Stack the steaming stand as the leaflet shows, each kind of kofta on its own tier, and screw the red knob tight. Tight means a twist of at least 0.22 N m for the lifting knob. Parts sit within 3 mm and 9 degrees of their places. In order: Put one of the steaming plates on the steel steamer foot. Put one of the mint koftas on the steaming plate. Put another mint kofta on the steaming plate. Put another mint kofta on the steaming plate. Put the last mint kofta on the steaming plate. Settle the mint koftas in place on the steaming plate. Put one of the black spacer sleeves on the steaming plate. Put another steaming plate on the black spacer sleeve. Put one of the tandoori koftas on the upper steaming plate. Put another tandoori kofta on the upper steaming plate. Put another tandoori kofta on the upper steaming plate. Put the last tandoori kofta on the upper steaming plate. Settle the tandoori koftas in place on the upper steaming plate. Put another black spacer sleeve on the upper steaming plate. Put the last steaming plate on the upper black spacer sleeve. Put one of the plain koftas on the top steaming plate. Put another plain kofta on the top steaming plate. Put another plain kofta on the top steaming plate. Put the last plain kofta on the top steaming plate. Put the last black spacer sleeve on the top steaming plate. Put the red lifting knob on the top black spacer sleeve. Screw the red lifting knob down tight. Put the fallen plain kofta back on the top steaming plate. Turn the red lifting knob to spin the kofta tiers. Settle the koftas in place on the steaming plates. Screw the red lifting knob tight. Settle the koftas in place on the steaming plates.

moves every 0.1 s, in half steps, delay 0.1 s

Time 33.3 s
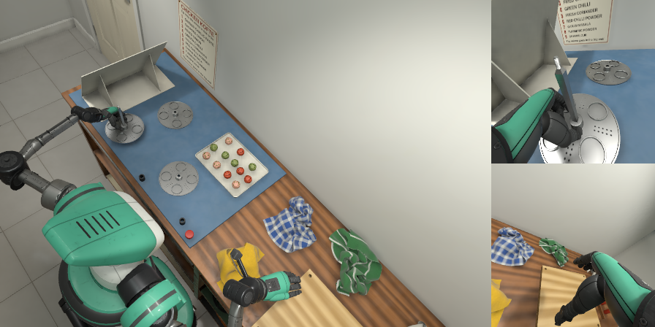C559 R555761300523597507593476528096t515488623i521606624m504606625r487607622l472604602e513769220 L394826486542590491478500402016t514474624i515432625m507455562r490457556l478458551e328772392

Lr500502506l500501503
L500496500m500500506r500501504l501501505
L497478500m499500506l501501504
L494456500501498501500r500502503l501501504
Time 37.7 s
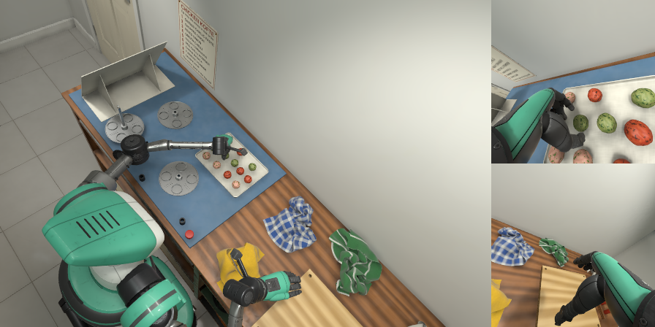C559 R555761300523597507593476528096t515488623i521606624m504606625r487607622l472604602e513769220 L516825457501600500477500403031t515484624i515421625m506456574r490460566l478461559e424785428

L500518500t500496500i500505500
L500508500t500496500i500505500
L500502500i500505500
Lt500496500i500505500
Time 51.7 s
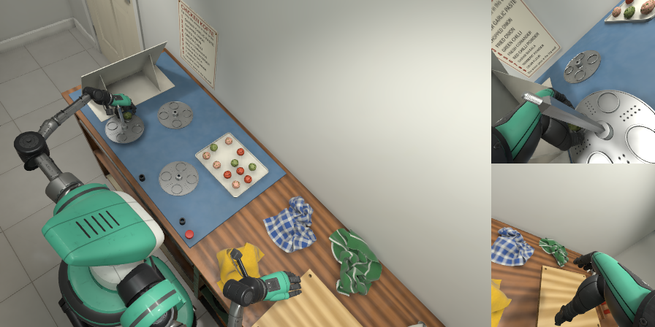C559 R555761300523597507593476528096t515488623i521606624m504606625r487607622l472604602e512769220 L397824499500600500420500440028t515482624i515424625m507455568r490459559l478460555e341768411

Lm500501504r500500502l501501504
Lr500500502l500500502
Lr500500502l500500502
Lm500500501
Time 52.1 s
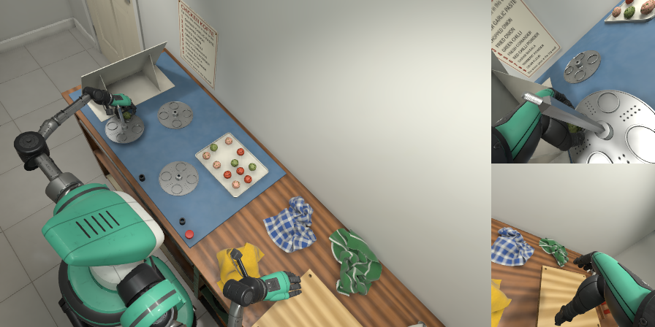C559 R555761300523597507593476528096t515488623i521606624m504606625r487607622l472604602e512769220 L397824499500600500420500440028t515483624i515424625m507456573r490460564l479461559e341768411

hold
hold
hold
hold
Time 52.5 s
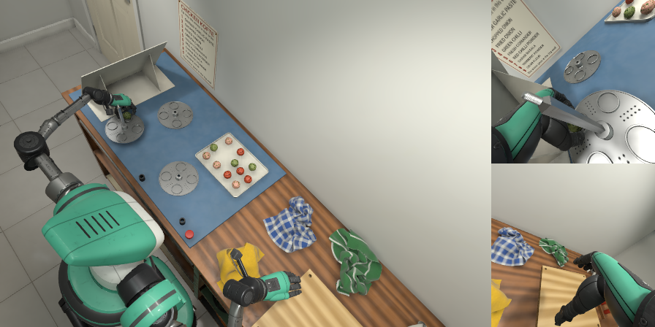C559 R555761300523597507593476528096t515488623i521606624m504606625r487607622l472604602e512769220 L397824499500600500420500440028t515483624i515424625m507456574r490460566l479461560e341768411

L501478501
L507458504500502500500
L524448513499502499500
L548458521496502498500
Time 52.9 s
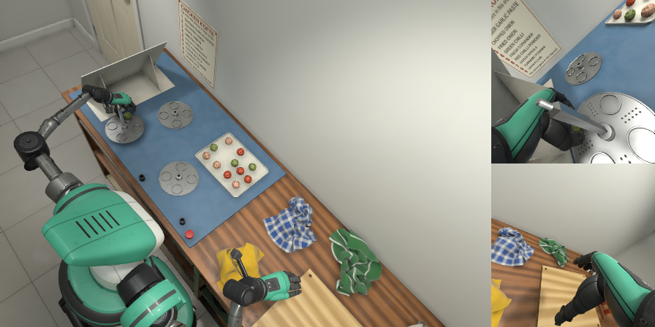C559 R555761300523597507593476528096t515488623i521606624m504606625r487607622l472604602e512769220 L397820500500600500420501440028t515483624i515424625m507456574r490460566l479461560e341768411

L582478516494500497500
L612496504493496496500t500503500i500497500
L628502480493490496500t500504500i500496500
L630498462492486494500
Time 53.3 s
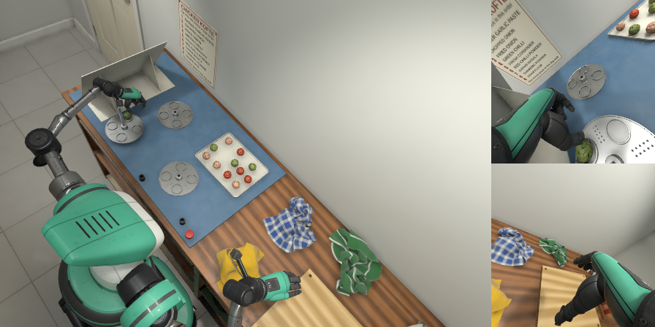C559 R555761301523597507593476528096t515488623i521606624m504606625r487607622l472604602e512769220 L412815502503600497420500440029t515483624i515423625m507456574r490460566l479461560e349771418

L627494448493484493500
L627494442492482491500
L626492438492482491500
L624492439492482491500
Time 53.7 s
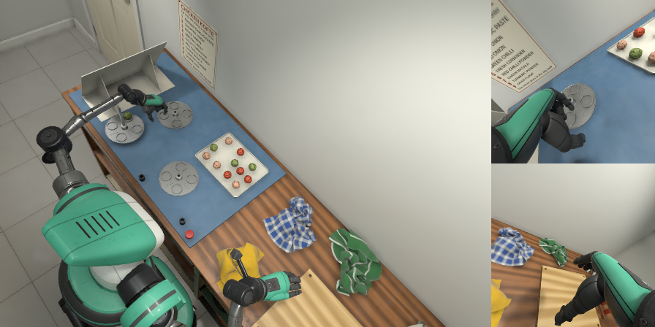C559 R555761300523597507593476528096t515488623i521606624m504606625r487607622l472604602e512769220 L438815493508599492427500432033t515486624i515420625m507456574r490460566l479461560e355774423

L624492439492484491500
L626492440490484490500
L627494442490486490500e572514528
L627496445492488489500
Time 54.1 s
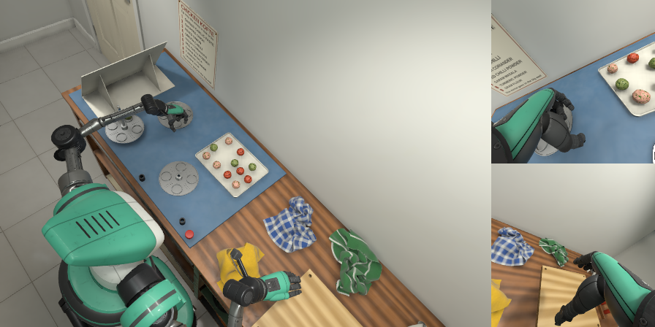C559 R555761300523597507593476528096t515488623i521606624m504606625r487607622l472604602e512769220 L464813481515598487435500424033t515486624i515420625m507456574r490460566l479461560e366778429

L627498448492490489500
L627502448492488489500
L627504448492488489500
L628506446493488490500
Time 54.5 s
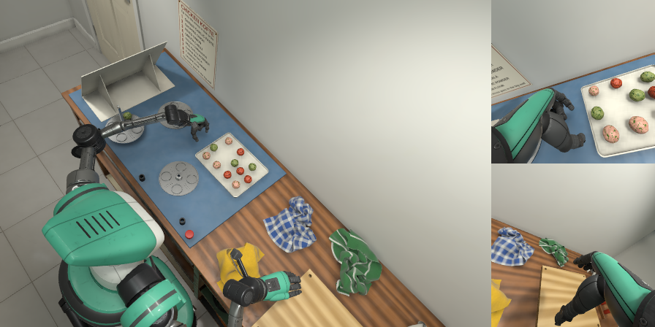C559 R555761300523597507593476528096t515488623i521606624m504606625r487607622l472604602e513769220 L490813470523596483442500419033t515486624i515420625m507456574r490460566l479461560e384781433

L626510443493488490500e602510499
L626514440496488490500e603508492
L624516439496486490500e605508482
L623516438497486491500
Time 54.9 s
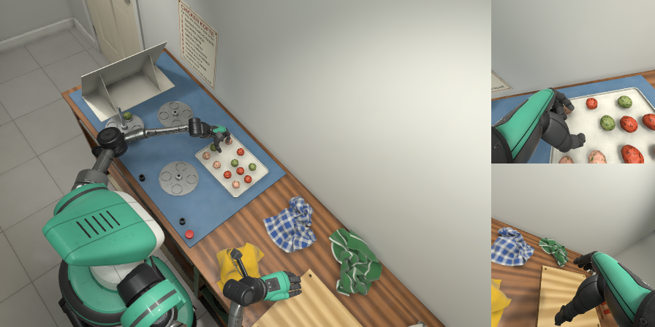C559 R555762300523597507593476528096t515488623i521606624m504606625r487607622l472604602e513769220 L516815459531593481449499414033t515486624i515420625m507456574r490460566l479461560e404784434

L613518439497486494500
L600520443499486496500
L574514456499488496500
L550510471500492497500
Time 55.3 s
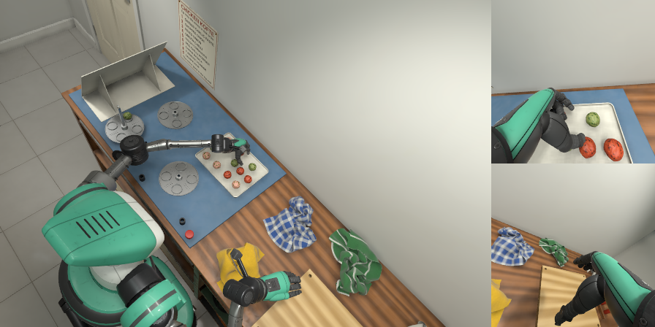C559 R555762300523597507593476528096t515488623i521606624m504606625r487607622l472604602e513769220 L539818446537591482457499410034t515486624i515420625m507456574r490460566l479461560e426786427

L524506488500496497500
L507502496
hold
hold
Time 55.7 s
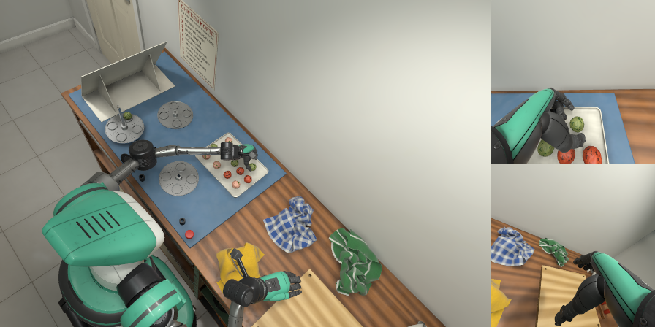C559 R556762300523597507593476528096t515488623i521606624m504606625r487607622l472604602e513769220 L546820442539591483460500408034t515486624i515420625m507456574r490460566l479461560e432786423

hold
L503506509
L505514514501498501500
L505530511
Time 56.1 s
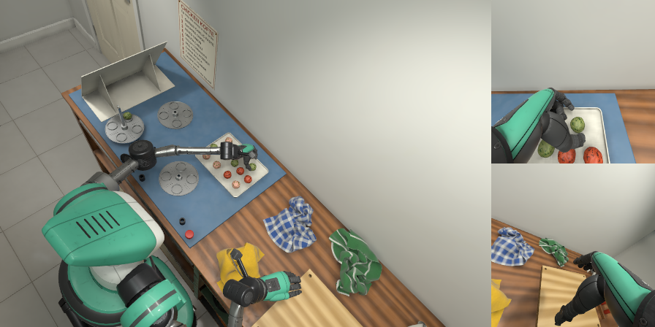C559 R555761300523597507593476528096t515488623i521606624m504606625r487607622l472604602e512769220 L547821443539591483460500408034t515486624i515420625m507456574r490460566l479461560e432786423

L503542506t500496500i500503500e501510499
L501542501t500494500i500505500e497512500
L499532501e497510500
L500518500t500496500i500505500
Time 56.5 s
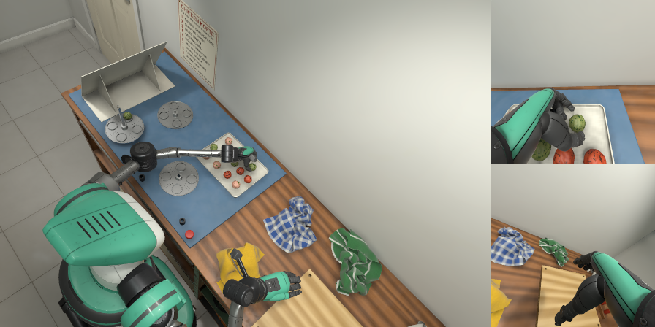C559 R556762300523597507593476528096t515488623i521606624m504606625r487607622l472604602e513769220 L547828444538591484461500408028t515483624i515423625m507456574r490460566l479461560e433788423

L500508500t500496500i500505500
hold
Lt500496500i500504500
Lt500496500i500504500
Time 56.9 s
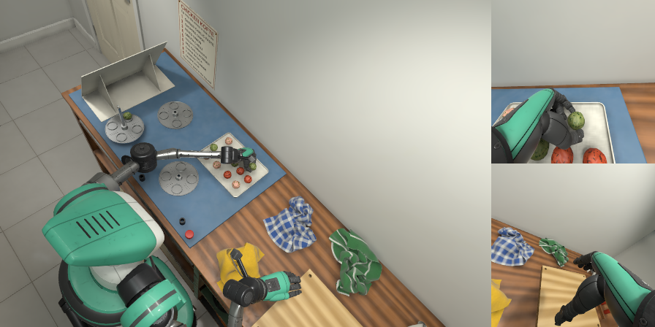C559 R555761300523597507593476528096t515488623i521606624m504606625r487607622l472604602e513769220 L547830444538591484461500408021t515478624i515428625m507456574r490460566l479461560e433789422

Lt500501500i500502500
Lt500497499i500503499m500500499l500500499
Lt501492498i501508498m500500497r500500498l500500498
Lt501488498i501510498r500500497l501500497
Lt501489498m500500497
Lt501489498i501510498m500500497r500500497l501499497
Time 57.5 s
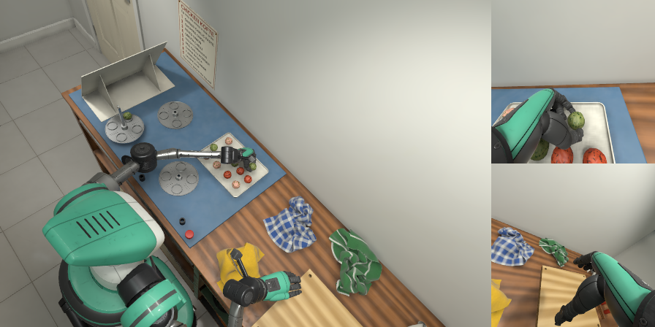C559 R555762300523597507593476528096t515488623i521606624m504606625r487607622l472604602e513769220 L547830444538591484461500408019t515477624i515430625m507456572r490460564l479461558e433789422

L494488500m500500497r500500497
L490470501500498500500m500500497l500500498
L467450506500494500500i502511498m500500497r500500497l500500498
L433438511500488500500
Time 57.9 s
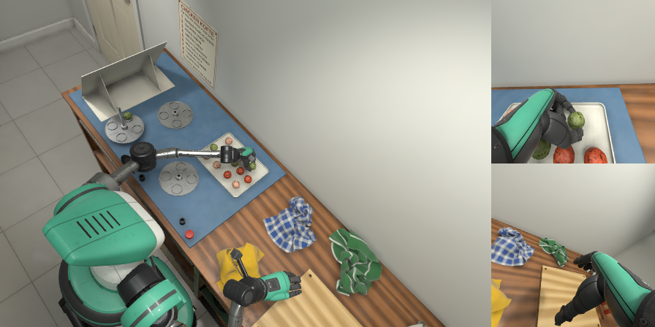C559 R556762300523597507593476528096t515488623i521606624m504606625r487607622l472604602e513769220 L546828444538591484461500408018t515476624i515430625m507456568r490460561l479460555e432789423

L399440519500482500500m500500497r500499497l500500498
L376452524500478500500
L365468527499476501500m500500497l500499498e387488536
L361480525499474501500m500499498r499499499e382488527
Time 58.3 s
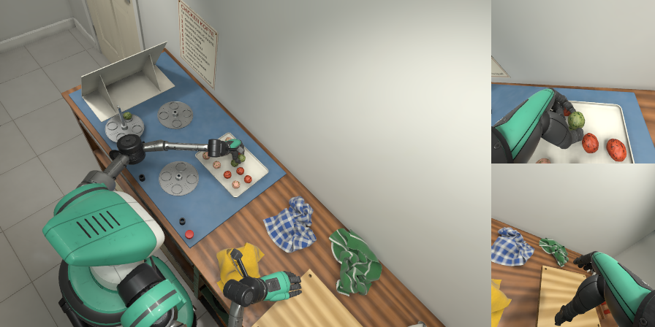C559 R555761300523597507593476528096t515488623i521606624m504606625r487607622l472604602e513769220 L529816448541591489472501404018t515477624i516430625m507456565r491459558l479460553e417786430

L359488524499474501500e381488517
L359494524499476501500e381490506
L359498524499476501500r500499499l500499499e378484497
L359502524499474501500
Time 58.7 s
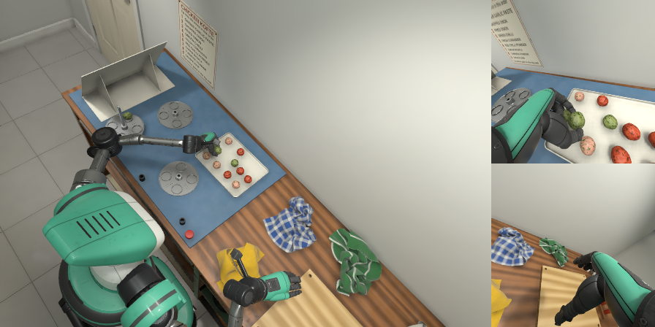C559 R556762300523597507593476528096t515488623i521606624m504606625r487607622l472604602e513769220 L502813453542590496489501401019t515477624i516431625m507455563r490458557l478459551e394784434

L359508524499474501500
L359508524499474501500
L359510524499476501500
L359508524499474501500
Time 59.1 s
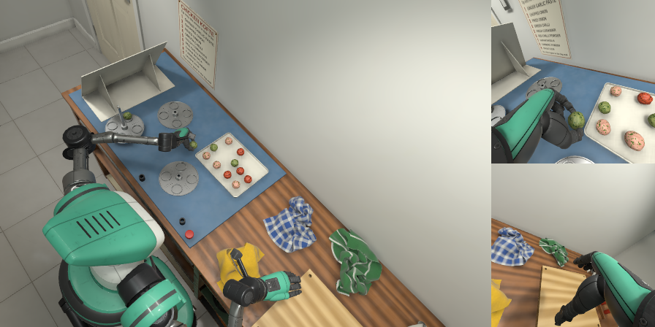C559 R555761301523597507593476528096t515488623i521606624m504606625r487607622l472604602e513769220 L474814458543590504507501400019t515477624i516431625m507455563r490457556l478458551e369780430

L359508524499474501500
L361506523499474501500
L361506523499476501500
L362504521499476501500e420452411
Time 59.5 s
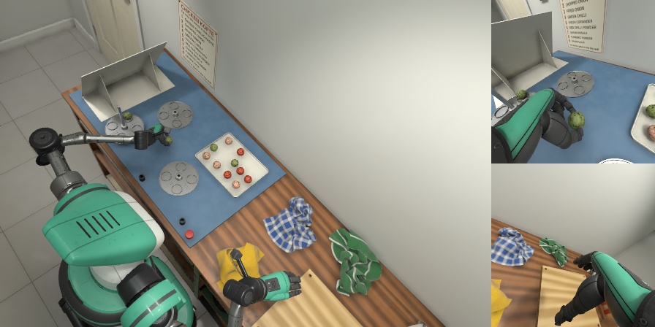C559 R555761300523597507593476528096t515488623i521606624m504606625r487607622l472604602e513769220 L446815463542590511525500403019t515477624i516431625m507455563r490457556l478458551e347771417

L361504520499476501500e433458407
L361504520499476501500e441462404
L367506520499476501500e455464410
L377504516500478500500e466470416
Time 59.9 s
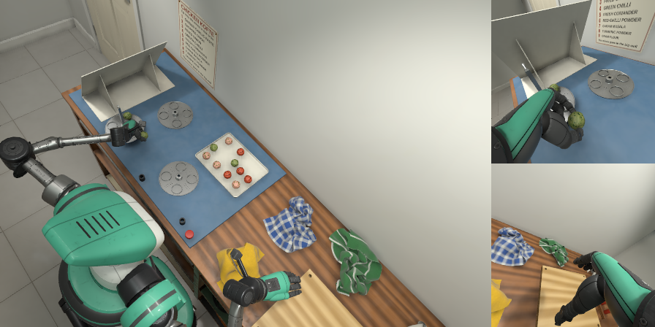C559 R555761300523597507593476528096t515488623i521606624m504606625r487607622l472604602e513769220 L417816468539591517540500408019t515477624i516431625m507455563r490457556l478458551e333761398

L398504512500482500500e477478433
L426502510500488500500e485486453
L459502506499492501500e492496477
L483502502
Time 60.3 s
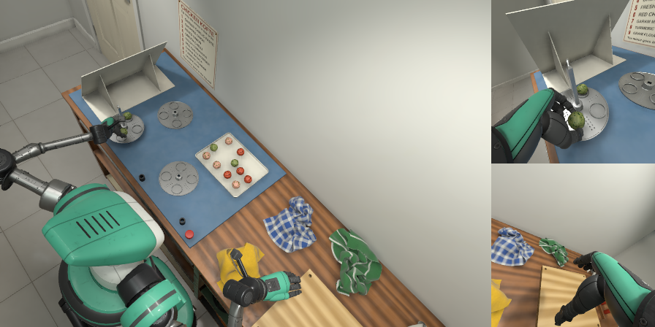C559 R555761300523597507593476528096t515488623i521606624m504606625r487607622l472604602e513769220 L396817471537591522551500414019t515477624i516431625m507455563r490457556l478458551e327756384

hold
L500498500501500501500
hold
hold
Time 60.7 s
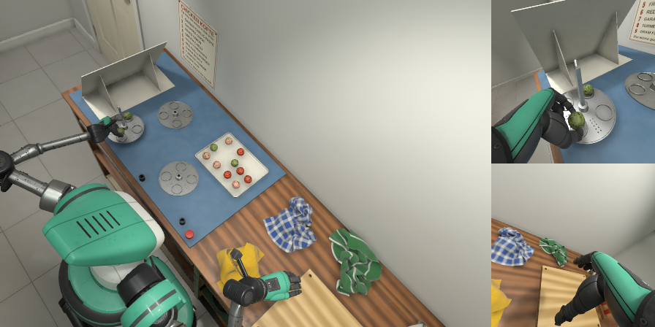C559 R555761301523597507593476528096t515488623i521606624m504606625r487607622l472604602e513769220 L394817471535591522553500415019t515477624i516431625m507455563r490457556l478458551e327757383

hold
hold
L499514499t501492498i500508498
L497528497t501494499i500506499
L499534499t501495499i500505499m500500501r500500501l500501501
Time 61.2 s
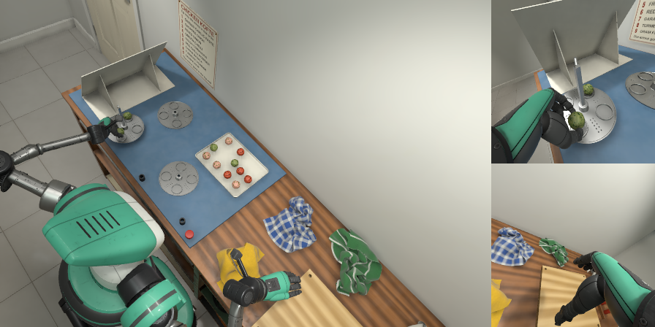C559 R555761300523597507593476528096t515488623i521606624m504606625r487607622l472604602e513769220 L394819471535591522553500415019t515477624i515431625m507455563r490457556l478458551e327757383

L500528500t501496500i501503500
L500518500t500499500i500501500l500500501
L500508500t499500500i500500499m500500499r500500499l500499499
Lt500501500i500499500m500500499
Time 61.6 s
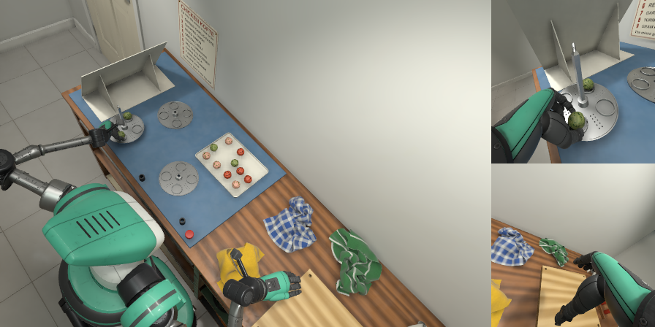C559 R555761301523597507593476528096t515488623i521606624m504606625r487607622l472604602e513769220 L394824471535591522553500415020t515477624i515429626m507455564r490458557l478459552e327757384

Lt500502500i500498500
Lt500503500i500498500
Lt500505500i500496500m500500502r500500502l501500501
Lt500504500i500496500m500501506r500501504l501501502
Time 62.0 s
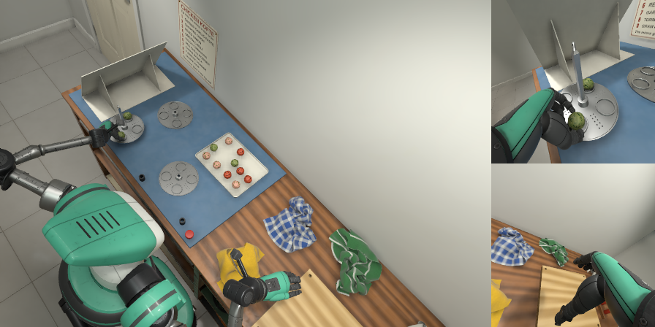C559 R555761300523597507593476528096t515488623i521606624m504606625r487607622l472604602e513769220 L394824471535591522553500415024t515480624i515427625m507455563r490458556l478458550e327757385

Ll501502505
Lm500500506r500502506l501502506
L501490499i500499500m499500506r500500504
L500472497500502500500r500500504l500500503
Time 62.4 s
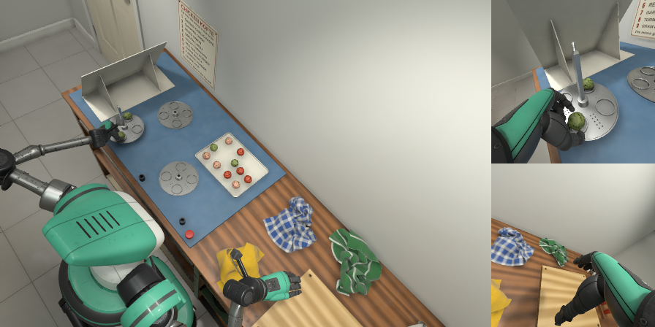C559 R555761300523597507593476528096t515488623i521606624m504606625r487607622l472604602e513769220 L394824471535591522553500415028t515483624i515424625m507456570r490459562l479460556e327757385

L506460494500508500500r500500502l500500502
L512460489500516500500m500500501r500500502
L527476485500524500500r500500502
L541496482500534500500r500500502l500501501
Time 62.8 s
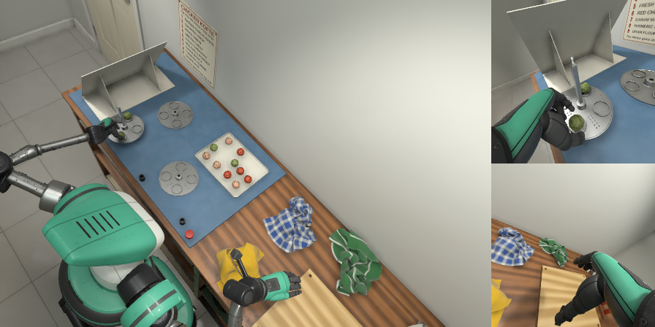C559 R555761300523597507593476528096t515488623i521606624m504606625r487607622l472604602e513769220 L395817469537591520547500412028t515483624i515423625m506456574r490459565l479460559e327756382

L564506486501544499500t500504500i500497500r500501501
L582504490501548499500
L602492499500550500500t500503500i500497500
L614480507500550500500
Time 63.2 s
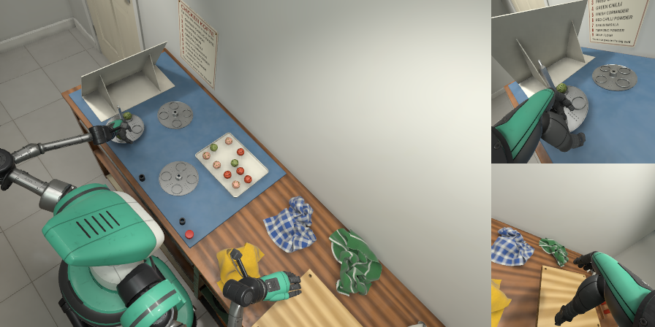C559 R555761300523597507593476528096t515488623i521606624m504606625r487607622l472604602e513769220 L409817466541591508518501402033t515486624i515421625m506456574r490460566l478461559e328756384

L626474510499550499500e535534588
L630474508499550499500
L630478506501550499500
L627488500501550499500
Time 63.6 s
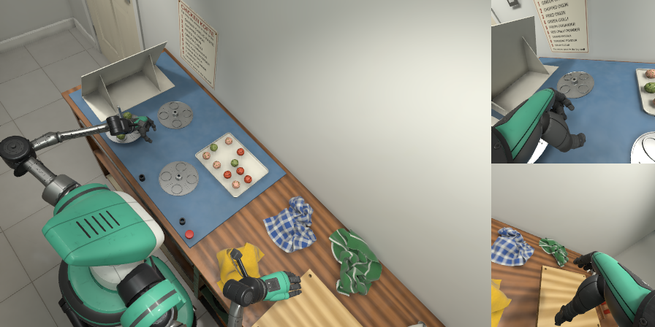C559 R555761300523597507593476528096t515488623i521606624m504606625r487607622l472604602e513769220 L435813467541591492483499401034t515487624i515420625m506456574r490460566l478461559e335762402

L626496496501550499500
L623504493501550499500
L620512493501548499500
L619516491501548499500
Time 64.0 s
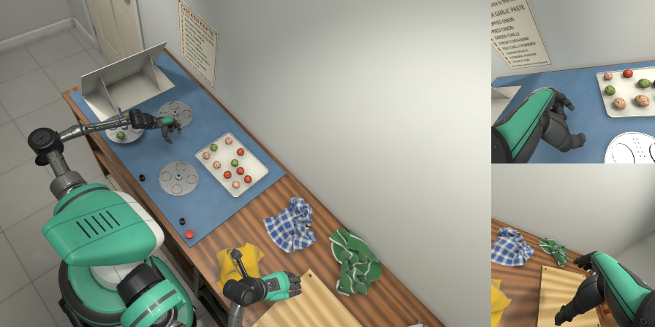C559 R555761300523597507593476528096t515488623i521606624m504606625r487607622l472604602e513769220 L460813466537591479450500413034t515487624i515420625m506456574r490460566l478461559e349771419

L618518493500548500500
L617520498501550499500
L613520502501548499500e624536537
L605520505501544499500
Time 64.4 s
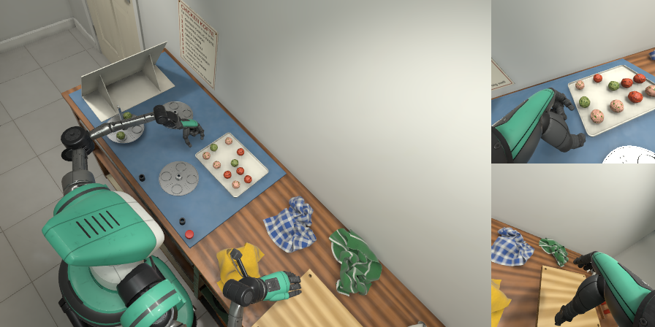C559 R555761300523597507593476528096t515488623i521606624m504606625r487607622l472604602e513769220 L483817464527590467424499435034t515487624i515420625m506456574r490460566l478461559e371782430

L585514507503534500500
L559512507503524500500
L534504506501514499500
hold
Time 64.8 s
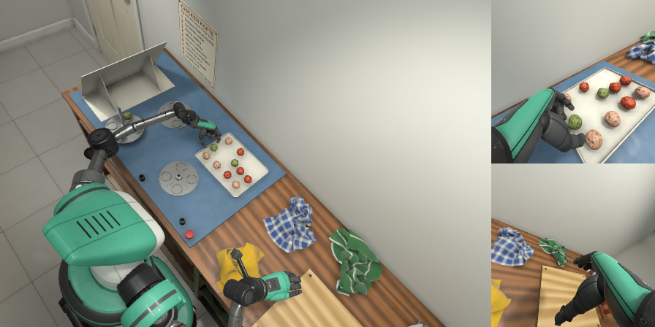C559 R556762301523597507593476528096t515488623i521606624m504606625r487607622l472604602e513769220 L499820465519590462411500454034t515487624i515420625m506456574r490460566l478461559e393786434

L501500501
hold
hold
hold
L505504509501498501500
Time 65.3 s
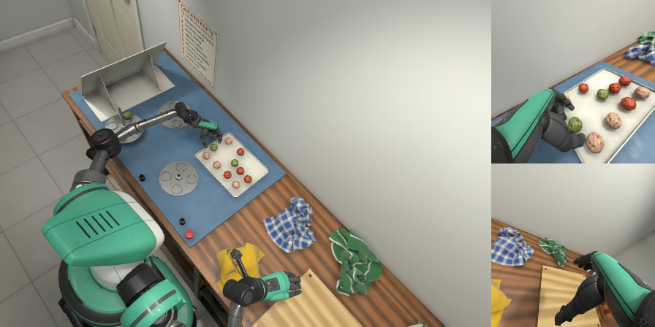C559 R555761300523597507593476528096t515488623i521606624m504606625r487607622l472604602e513769220 L500820465519590462411500455034t515487624i515420625m506456574r490460566l478461559e395787434

L510512516
L508528514
L504542507t500496500i500503500
L501544501t500494500i500505500
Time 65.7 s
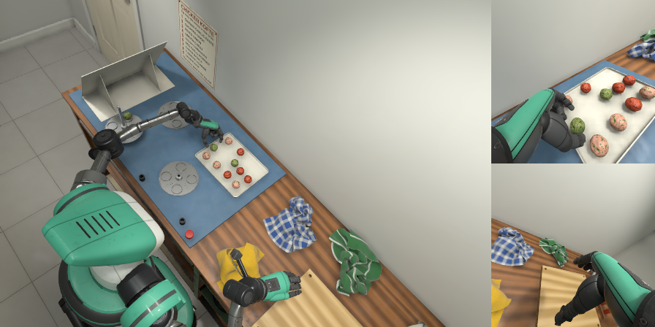C559 R555761300523597507593476528096t515488623i521606624m504606625r487607622l472604602e513769220 L501823467519591462411500455034t515487624i515420625m506456574r490460566l478461559e398787433

L500534500i500505500
L499520501t500495500i500505500
Lt500496500i500505500
L500502500t500496500i500505500
